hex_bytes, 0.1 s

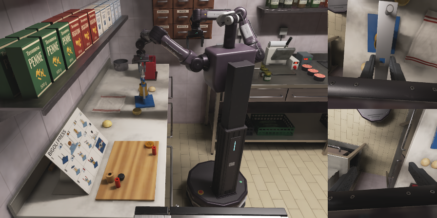R 232 543 1874, 0 100 0, -96 0 -28, 110. L -184 688 1749, 0 100 0, -99 0 -14, 29. Base. Camera 973, -1 51 86, 100 2 0

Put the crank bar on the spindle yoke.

8008008008008008000007FD80280D800800800FFF800800800
